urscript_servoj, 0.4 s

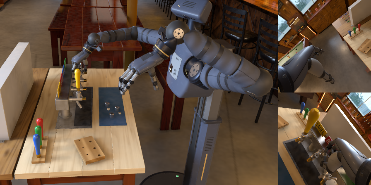R joints 74 65 -75 98 78 -56 9, 585 -316 242, -1 0 -100, 92 40 -1, 4, tips 17 33 106, 18 60 108, 6 43 69, -10 41 62, -21 39 56. L joints 27 111 6 107 108 -80 18, 403 440 528, 0 0 -100, -100 0 0, 96, tips 15 12 123, 21 -106 124, 4 -106 125, -13 -107 122, -28 -104 102. Torso joints 769. Base. Camera 609 1285 969, -21 -86 -47, -98 20 6
servoj([1.2947, 1.1399, -1.3013, 1.7062, 1.3639, -0.9695, 0.1647]) # right
rq_move(246) # right
set_thumb([0.017, 0.033, 0.106]) # right
set_index([0.018, 0.060, 0.108]) # right
set_middle([0.006, 0.043, 0.069]) # right
set_ring([-0.010, 0.041, 0.062]) # right
set_little([-0.021, 0.039, 0.056]) # right
servoj([0.4784, 1.9301, 0.1066, 1.8676, 1.8918, -1.4036, 0.3197]) # left
rq_move(0) # left
set_thumb([0.015, 0.012, 0.123]) # left
set_index([0.021, -0.106, 0.124]) # left
set_middle([0.004, -0.106, 0.125]) # left
set_ring([-0.013, -0.107, 0.122]) # left
set_little([-0.028, -0.104, 0.102]) # left
set_torso([0.769])
set_base([0.000, 0.000, 0.0000])

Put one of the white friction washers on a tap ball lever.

servoj([1.2937, 1.1065, -1.3036, 1.6934, 1.3312, -0.9676, 0.1957]) # right
rq_move(250) # right
set_thumb([0.017, 0.034, 0.105]) # right
set_index([0.018, 0.058, 0.106]) # right
servoj([0.4773, 1.9297, 0.1065, 1.8666, 1.8918, -1.4032, 0.3188]) # left
set_base([0.000, 0.000, -0.0004])
